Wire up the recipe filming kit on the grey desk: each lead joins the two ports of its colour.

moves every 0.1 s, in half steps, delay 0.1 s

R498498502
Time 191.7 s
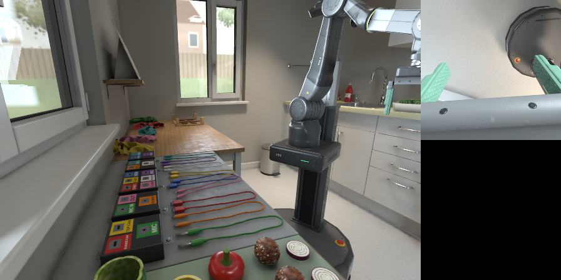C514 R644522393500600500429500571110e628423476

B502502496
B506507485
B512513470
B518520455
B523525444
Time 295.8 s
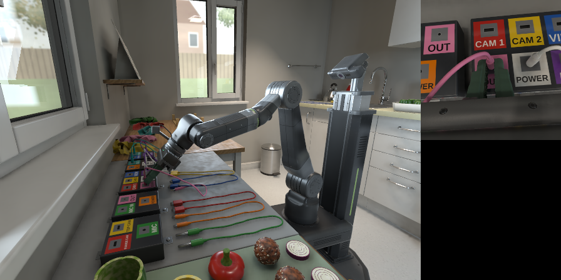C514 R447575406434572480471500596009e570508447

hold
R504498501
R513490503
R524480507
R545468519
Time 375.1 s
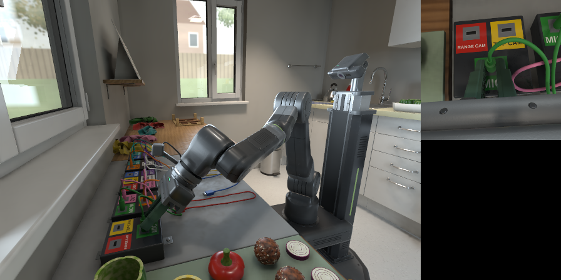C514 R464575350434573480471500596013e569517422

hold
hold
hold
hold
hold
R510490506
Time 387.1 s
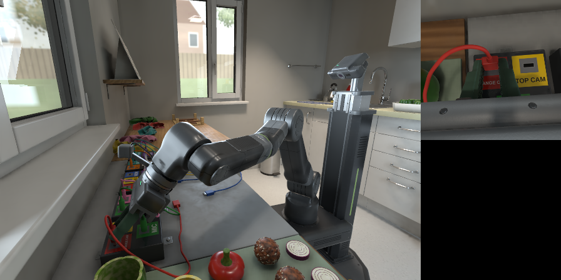C514 R452573339436574481471500596019e559529411

R503510503
R503512503
R502514502
R502518502
R502520502
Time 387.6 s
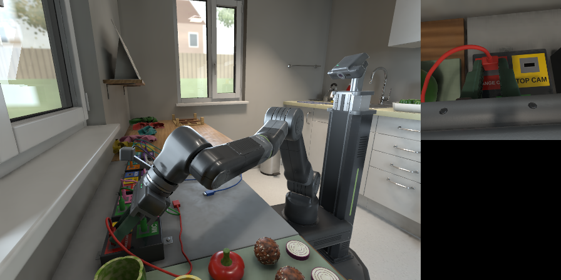C514 R452574339435573480471500596019e560529411

R502522502
R502524502
R502520502
R502522502
hold
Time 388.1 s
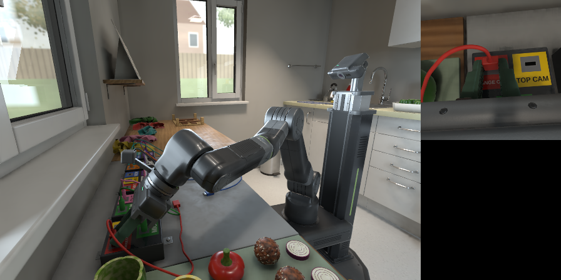C514 R452575339434573480471500596019e560529411

hold
R502510502501500496500
R500502502500500500511
R500500502
hold
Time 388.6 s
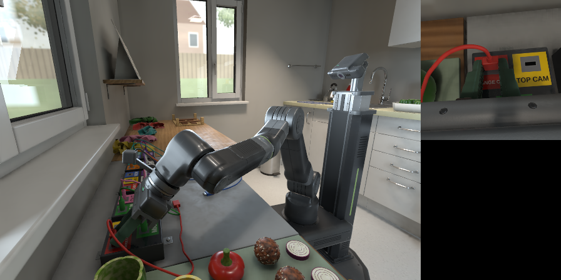C514 R452575339434572479471500596029e560528412

R500498502
R503494503
R511486504
R522474507
R540454514
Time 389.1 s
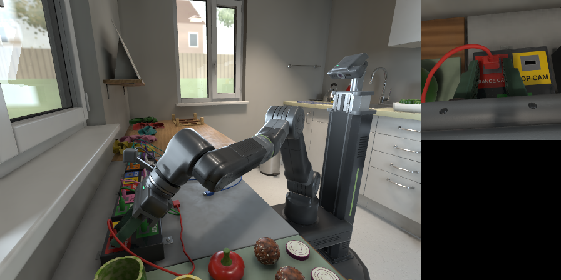C514 R454573340434572480471500596030e562527413

R560434520
R584418529502500500500
R598414538509498502500
R599426540526490507500
R591444542545482509500
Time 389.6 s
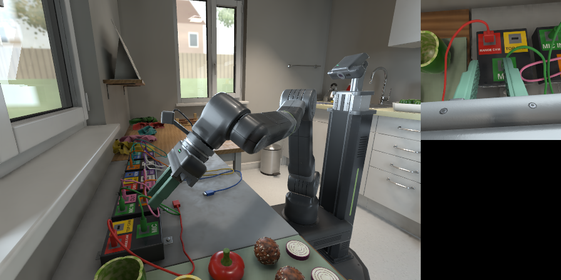C514 R476553348433572484468491594030e578513424

R580460540559478510500
R573468541567478506500
R561478546570476501500
R550486551572474494500
R535494556575474486500
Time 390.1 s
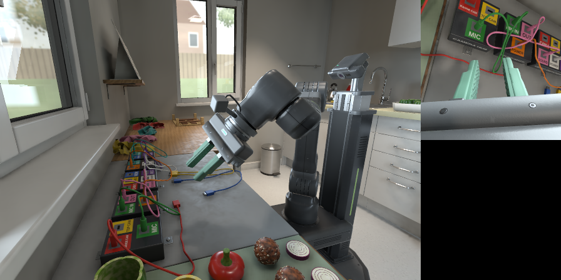C514 R494546359430571512450441563030e587509428

R521504561575476479500
R506514564572476474500
R494518567568476467503
R484524567565478461500
R477528564560478456500
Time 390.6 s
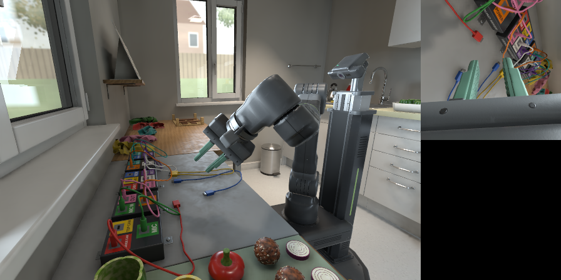C514 R495549376442569543425434505032e583512424

R470532560557478451500
R465534555552478446500
R456542544545478443500
R450548535537480445500
R445558522525486456500
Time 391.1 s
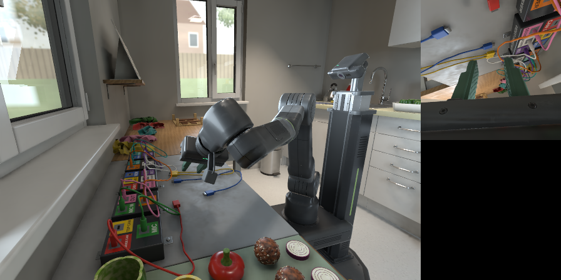C514 R484560389465568565407485467033e568521416

R449558509516492472500
R462546502507496486500
R477528499
R490512500
hold
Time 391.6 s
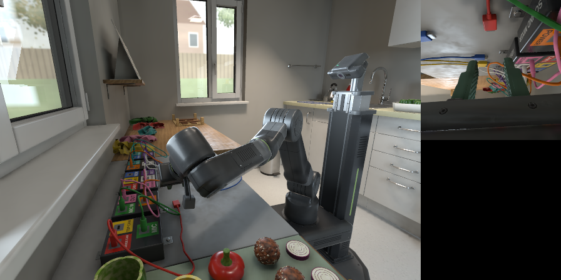C514 R475571389473567569407500463033e559530411

hold
hold
R501506504
R499516506
R496532511500502500500
R497546513
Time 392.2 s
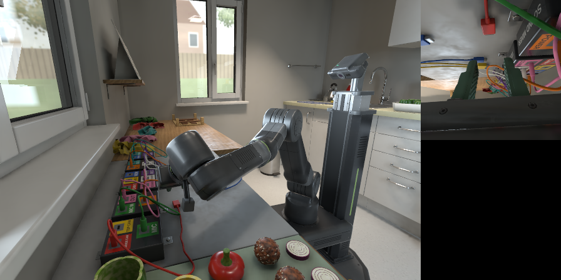C514 R475574390472567569407500463033e558530411

R498554511500502500500
R499552506
R501540504
R500524502
R502508502
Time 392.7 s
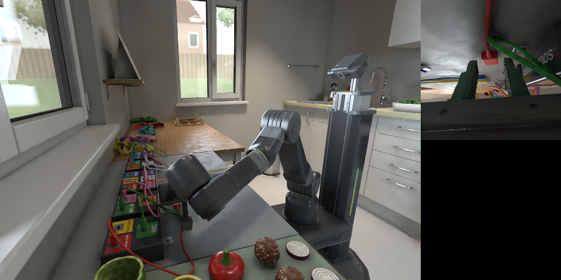C514 R474586392473567569407500464033e557531411

R500500502500500500467
R500500502
hold
hold
hold
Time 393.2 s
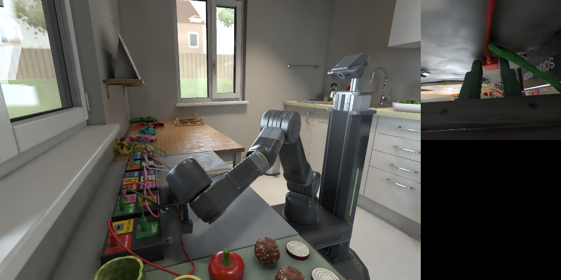C514 R474587392473567569407500464019e557531410

hold
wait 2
R507488503
R511472506498500502500
R523448511496502509500
R530434516492506518500
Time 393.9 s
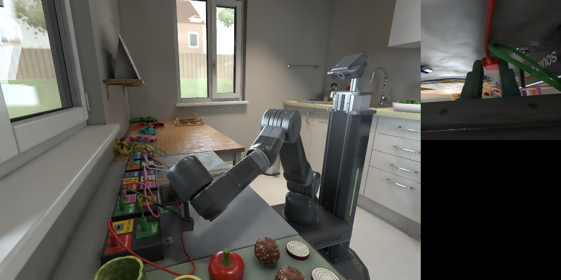C514 R475583392472567569407498464019e560527413

R531424522481512535500
R524424527470516550500
R511426532461520556500
R497432531455520555500
R479438527448522550500
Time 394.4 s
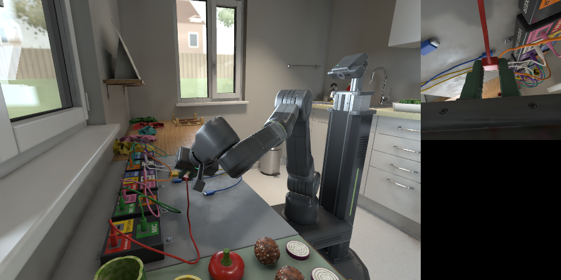C514 R481564399454569556412455483019e575512429

R468442523445522547500
R453452520441524541500
R442460515438522536500
R430468509437522528500
R424474506435522522500
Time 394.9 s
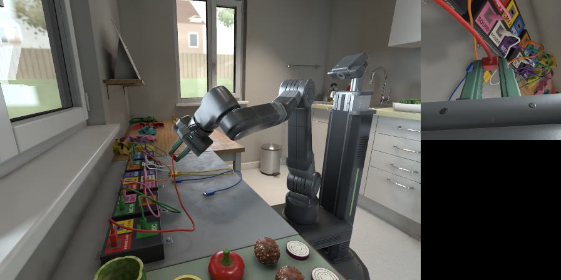C514 R469551404436571530437430534019e578507441

R417484504436524518500
R416492500435524512500
R418504498434524506500
R421516497434524500500
R429536495435524494500
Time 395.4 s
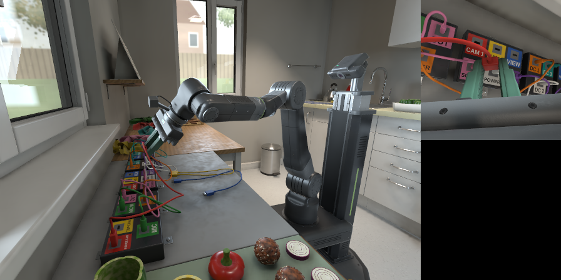C514 R446549404432573501458460582019e568510442

R439554495441524490500
R458568495457518491500
R474574495474510493500
R489558498487504497500
R496538501
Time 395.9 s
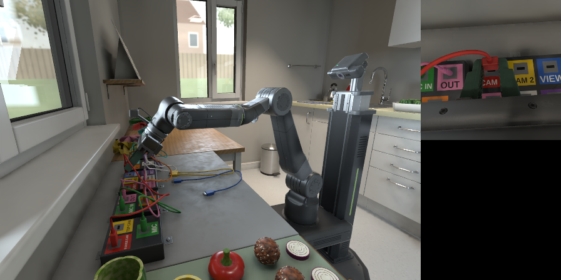C514 R434564402436575482471498596019e559514442

R500516502
hold
hold
R502498500
hold
hold
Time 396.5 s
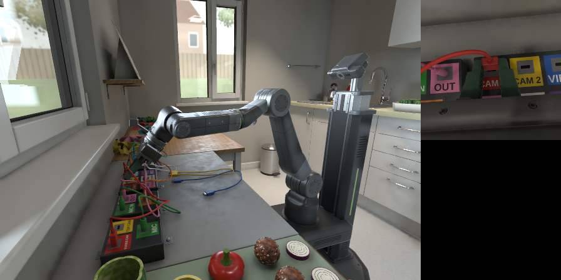C514 R433569402436575481471500596019e558515442

R504498499
hold
hold
hold
R500502502
R500506502
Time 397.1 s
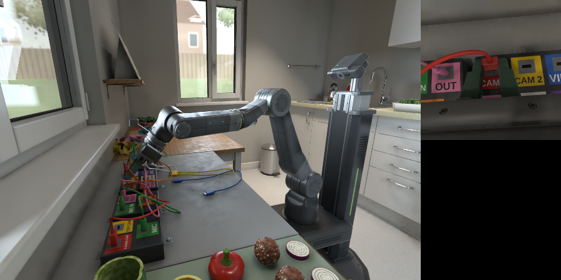C514 R434569402436575481471500596019e558515442

R500508502
R502508502
R502508502
R500508500
R500508500
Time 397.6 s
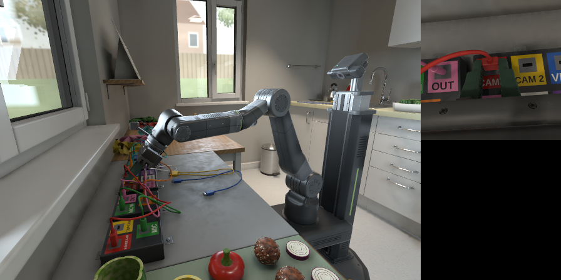C514 R434572402436575481471500596019e558515442

R502510502
R502510502
R502510502500500500500
R502512502
R502516502
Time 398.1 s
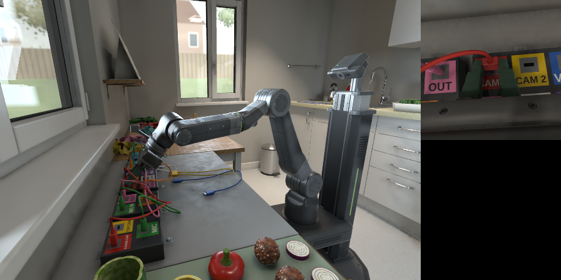C514 R433574402435573480471500596019e558515442

R502518502
R502520502
R502522502
R502524502
R502518502
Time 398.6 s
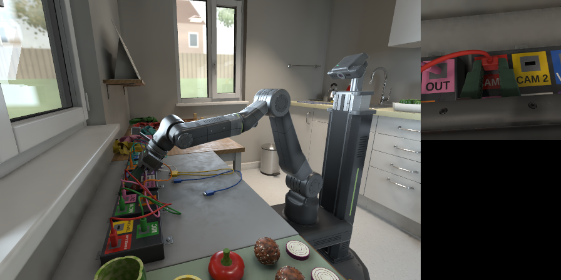C514 R433575402434573480471500596019e558515442

R502520502
R502522502
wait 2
R502510500502500498500
R502502500500500500511
R502500500
hold
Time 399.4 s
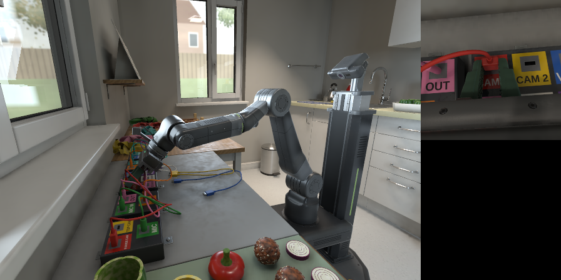C514 R433575402434572480471500596019e558515442

hold
hold
R502496502
R502496502
R509488504
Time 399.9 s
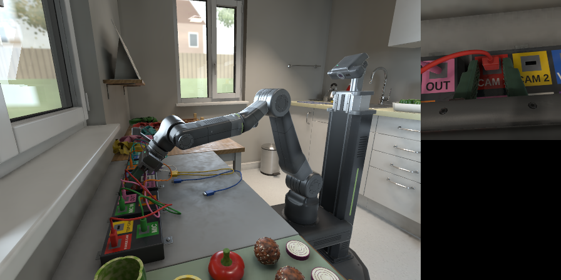C514 R434575402434573480471500596030e558515442

R520476508
R539456512
R557438516
R579420526
R593418531504494501500
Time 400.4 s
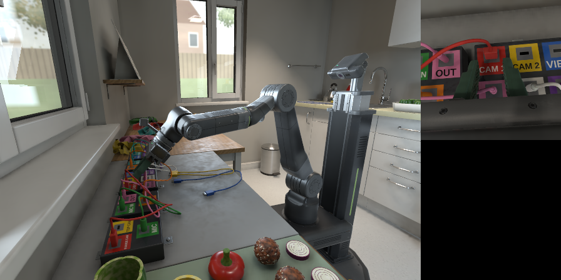C514 R441567404434572480471500596030e566510446

R593430533520480506500
R583448533535464511500
R570462532546454514500
R562472531550450516500
R554478531552448515500
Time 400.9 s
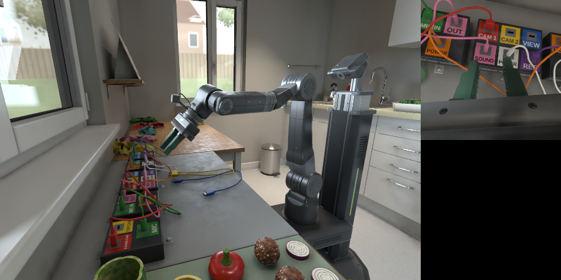C514 R464550413433571481451476584030e589501457

R548482533554448515500
R542486534554448515500
R535490537556446514500
R525496542556446514500
R518504543558446514500
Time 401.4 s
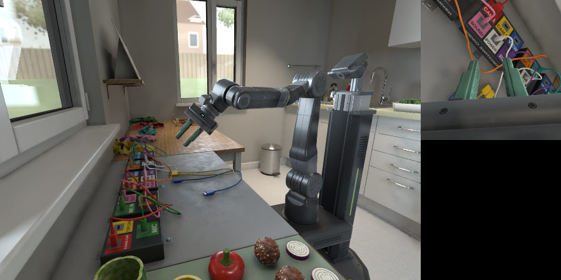C514 R477545423431570484428434522030e604499466

R508508547558446514500
R500512549558446514500
R495516550558446514500
R490520549558448514503
R486524548558448512500
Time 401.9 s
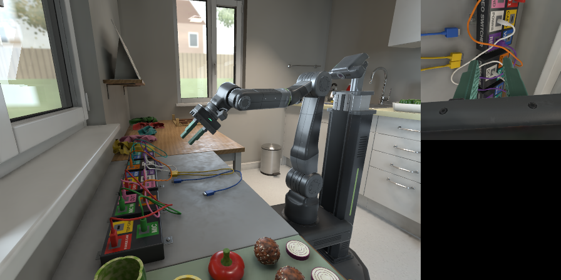C514 R477549436429569486445433450030e607499468

R484524549558448512500
R483526545558450512500
R482530541560450512500
R478536538560450512500
R473544535555452510500
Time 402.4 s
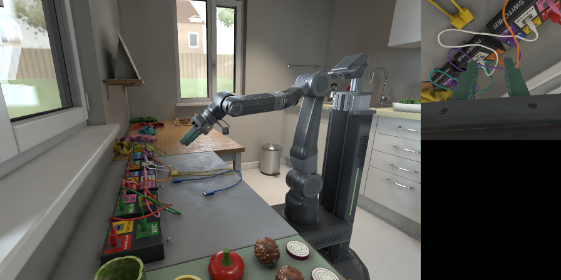C514 R472556448427568489487471405033e604499467

R470554523544462507500
R470558511529476504500
R476548503515488503500
R486532501
R494516499
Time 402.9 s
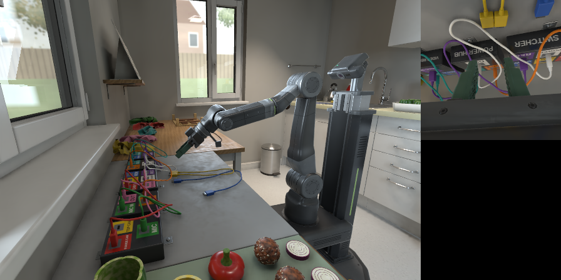C514 R465570452426567491513500401033e594500465

R500504498500500500500
R502498500
hold
hold
hold
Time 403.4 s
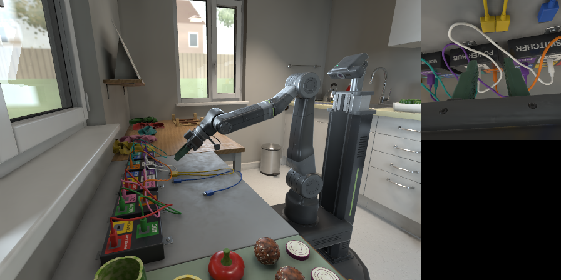C514 R464571452426567491513500401033e594500465

R498504498502500502500
R494512499506500501497
R488522501517500502500
R486530501523502503500
R486540501523502503500
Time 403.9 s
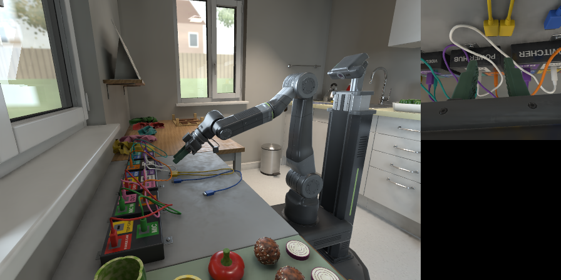C514 R462576452426567498512511401033e589501463

R488540501519500504500
R494534499
R498524500
R500512500500500500500
hold
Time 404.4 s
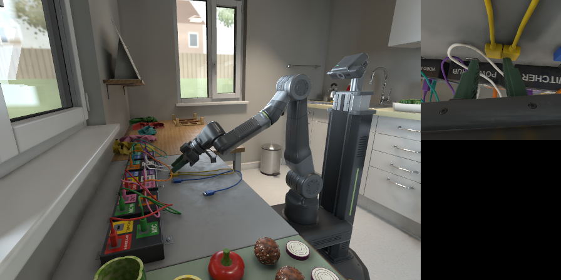C514 R460583452425566504512519403030e584502461

R502502498
R503502493
R505502487
R506502482
R506502480
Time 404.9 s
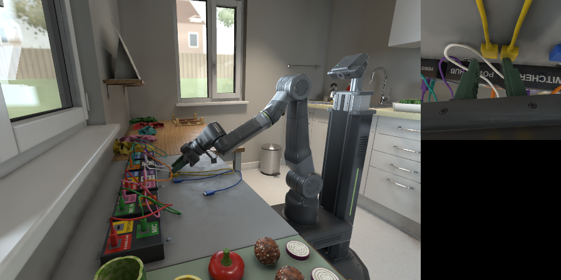C514 R461583450425565504511519403029e584502461

R504502481
R505502485
R504502489
hold
R500500498
